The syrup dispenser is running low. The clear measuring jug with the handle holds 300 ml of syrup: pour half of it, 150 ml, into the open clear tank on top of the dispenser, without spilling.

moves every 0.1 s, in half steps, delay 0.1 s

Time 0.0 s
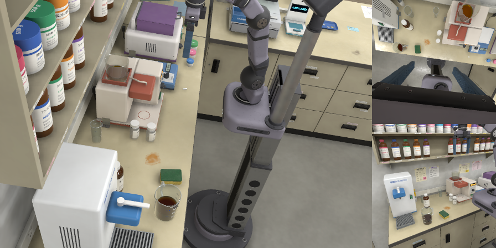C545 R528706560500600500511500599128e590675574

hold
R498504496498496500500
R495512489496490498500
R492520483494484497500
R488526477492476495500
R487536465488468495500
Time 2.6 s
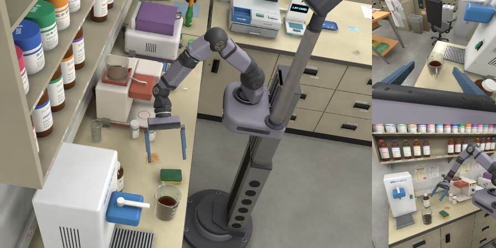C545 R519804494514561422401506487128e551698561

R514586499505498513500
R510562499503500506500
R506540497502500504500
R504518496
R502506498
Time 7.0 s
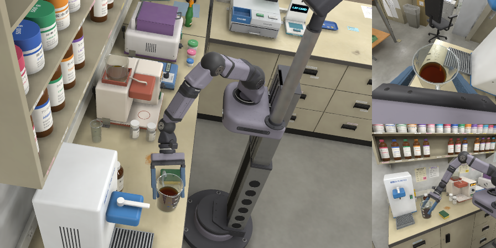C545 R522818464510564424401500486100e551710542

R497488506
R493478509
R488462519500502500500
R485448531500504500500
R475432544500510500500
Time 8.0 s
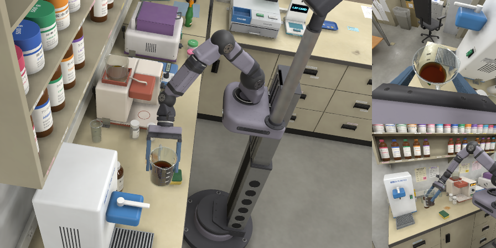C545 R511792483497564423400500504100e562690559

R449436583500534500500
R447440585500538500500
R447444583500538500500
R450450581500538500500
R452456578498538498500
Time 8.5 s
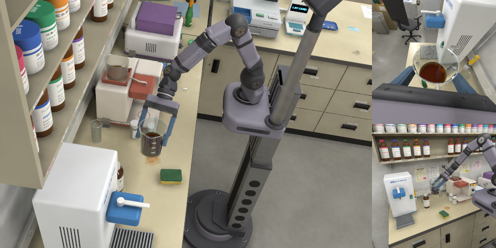C545 R497777505473565429407500536100e574680570

R454458576496538496500
R457462572495538493500
R459466570493538491500
R461470566493536491500
R459470566491536491500
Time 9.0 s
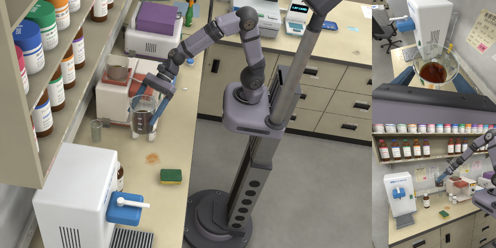C545 R486767525453564439425508566100e581677575

R461472564489536491500
R463474565489536491500
R466476563487536493500
R464476563487534493500
R463478565485534492500
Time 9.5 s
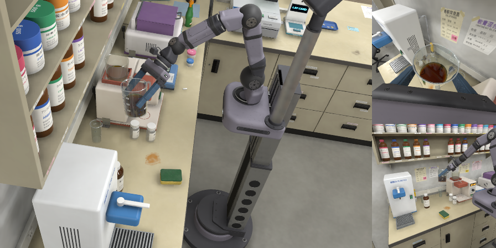C545 R476761542440563450452521585100e583677578

R463478565483534492500
R463480567481532494500
R463480569479532494500
R463482569477530494500
R459480570474528495500
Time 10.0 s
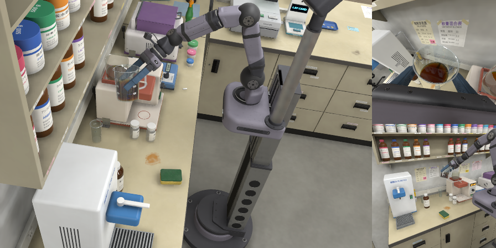C545 R465756560430559459481540590100e581677581

R458484574470522497500
R458486576468518497500
R459488572466514499500
R464490563466510499500
R471494549470506499500
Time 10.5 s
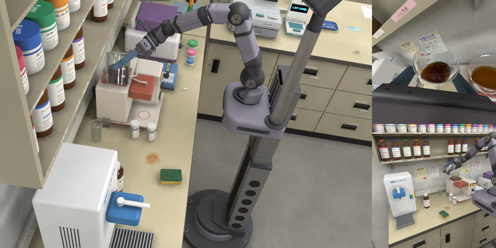C545 R455753578425551457496562579100e573681588

R478496538476504500500
R488496523484502500500
R495498514490502501500
hold
hold
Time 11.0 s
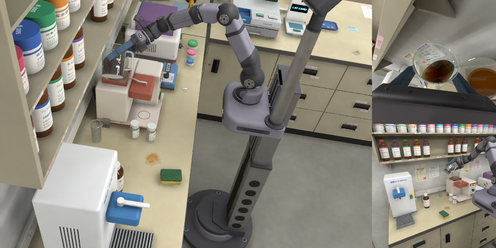C545 R450752587424542450499576565100e565687595

hold
hold
R500496500496500500500
R502496502494500499500
R504496502492500501500
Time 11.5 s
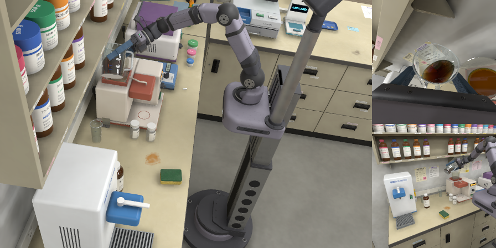C545 R450752587424541450500577564100e565687595

R506498503490500501500
R510498501488500501500
R512498499486500501500
R512498501486500499500
R510498503488498499500
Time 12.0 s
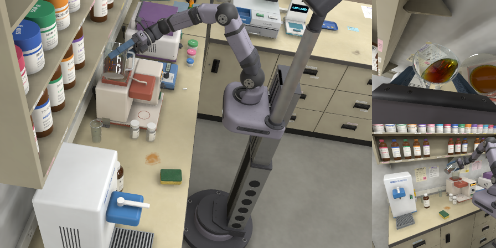C545 R452752587424535446499583555100e565688597

R506496503488498501500
R504496502486500501500
R502494502486500501500
R502494502486500499500
R502492504488500499500
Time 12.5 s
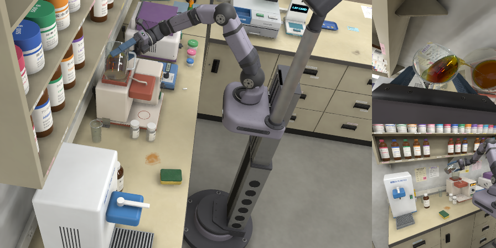C545 R453751588424530442499589546100e563690599

R502492504488500501500
R500492502486500501500
R500494502486500501500
R502496504488500501500
R502494502490500499500
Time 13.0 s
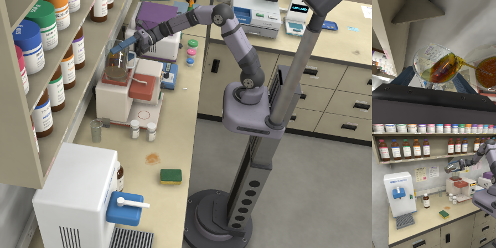C545 R453750589424522438499594534100e561692602

R502496502494500499500
R502498500496500500500
hold
R500498500
hold
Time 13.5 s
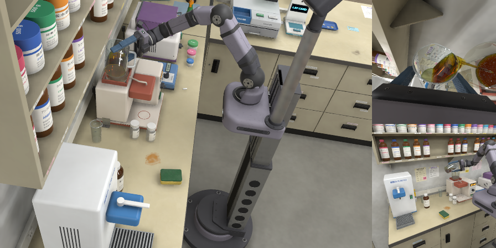C545 R453750589425520437500595530100e561693602

hold
hold
hold
hold
hold
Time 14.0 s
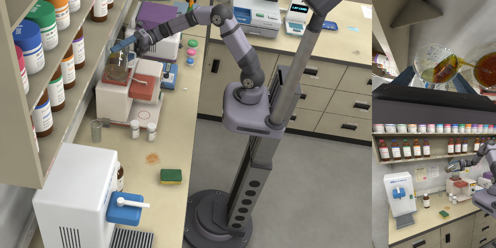C545 R453750589425520437500595530100e561693602

hold
hold
hold
hold
hold
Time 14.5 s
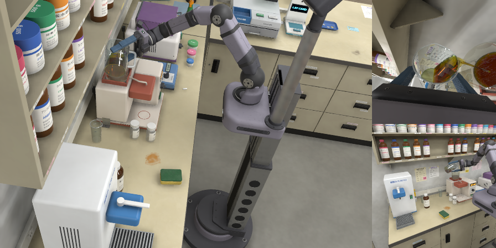C545 R453750589425520437500595530100e561693602

R502500498506500501500
R500502496514500501500
R501504492524500502500
R501506490532500501500
R501506486536500500500
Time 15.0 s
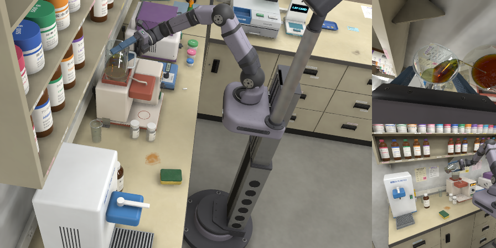C545 R453750588424525440499592540100e562691600

R504506482536500500500
R513504471538500502500
R522500458538498502500
R534500439536496502500
R544502426536494502500
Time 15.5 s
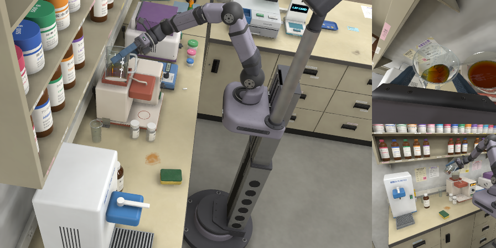C545 R456752580425546454498569572100e573681588

R549506416536490502500
R551508411534486503500
R551514409530480503500
R551516411528476505500
R549518416524472504500
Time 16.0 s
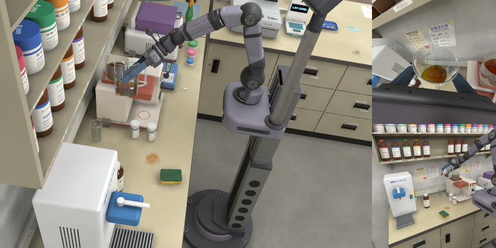C545 R467755559428557462489545589100e585676580

R546518422522468504500
R542518426519466506500
R539520428517466508500
R539520432515466508500
R539522434513466507500
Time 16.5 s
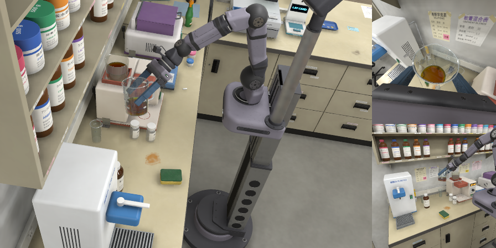C545 R479760538436562455461525589100e589675576

R539522434511466507500
R537524435511464509500
R537526435511464509500
R539526436509464509500
R538528438507464509500
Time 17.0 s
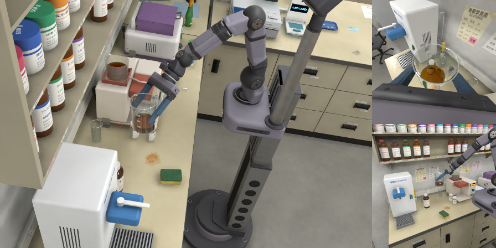C545 R490767518449564442430509571100e585676573

R538530438507464509500
R537534435505462509500
R539536434503462506500
R539540434502462502500
R541542434500462500500
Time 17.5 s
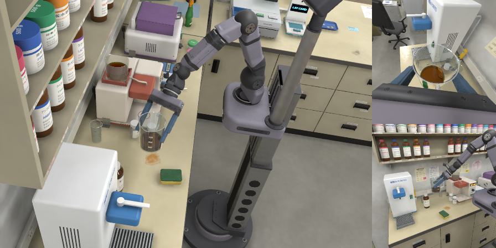C545 R500777500467564431410500543100e575680567

R543548434500462500500
R543554434500462500500
R543562432500462500500
R543570432500464500500
R541576434498468500500
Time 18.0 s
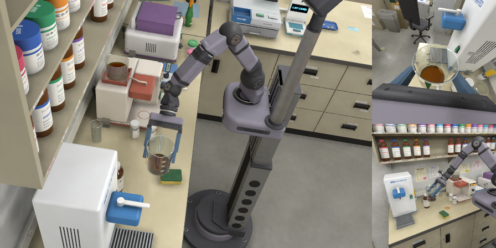C545 R510790484491564424401500512100e564689559

R538584440498470502500
R533590447500478502500
R529594455500486500500
R522596466500492500500
R515596475
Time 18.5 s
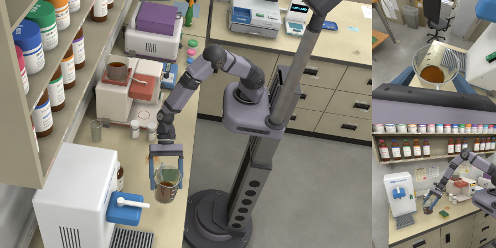C545 R519813468510564424401500487100e551707545

R507582487
R505566494
R500544498
R500526500
R498510502
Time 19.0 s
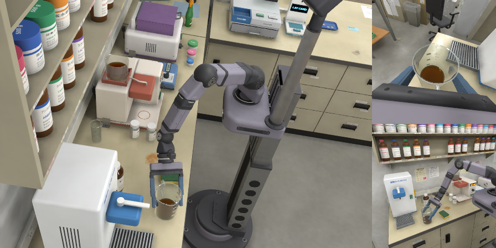C545 R522834463511564424401500486100e546723538

hold
hold
hold
R500502500502502500528
hold
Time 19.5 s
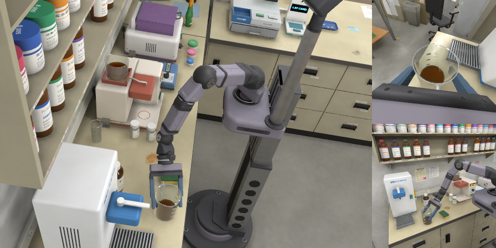C545 R522835464511564424401500486102e546723538

hold
hold
R500500502
R499496508
R498490516
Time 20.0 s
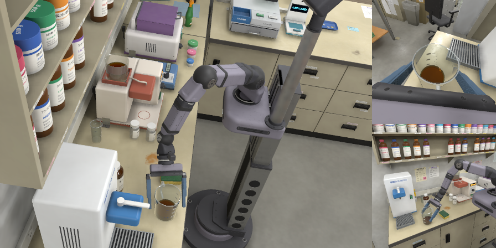C545 R522835464510564424401500487128e546723538

R495478528
R494466540
R493448550
R492434556
R493420554
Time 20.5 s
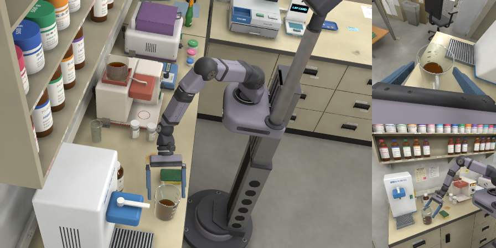C545 R520826474510564424401500487128e547712547

R493414548
R494418536
R496430524
R497452514
R499470508
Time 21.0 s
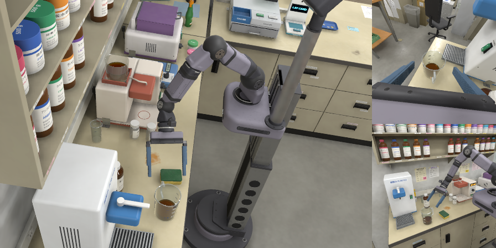C545 R519807484510564424401500487128e553699555

R500486504
hold
hold
hold
hold
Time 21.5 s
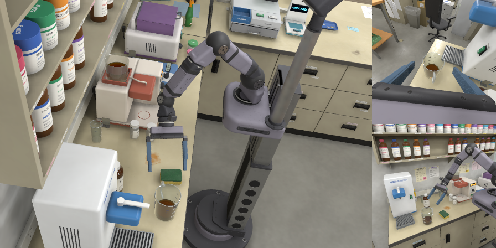C545 R519803485510564424401500487128e555697556

hold
hold
hold
hold
hold
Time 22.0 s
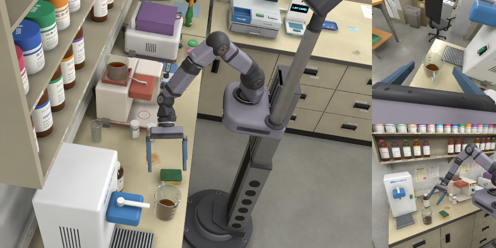C545 R519803485510564424401500487128e555697556

hold
hold
hold
hold
hold
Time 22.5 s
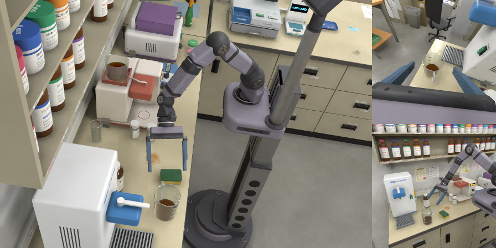C545 R519803485510564424401500487128e555697556

hold
hold
hold
hold
hold
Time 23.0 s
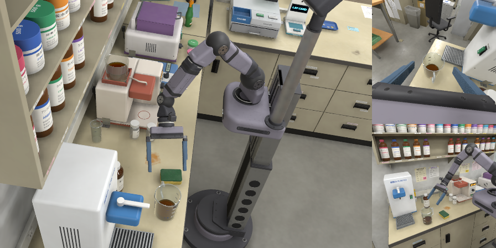C545 R519803485510564424401500487128e555697556

done
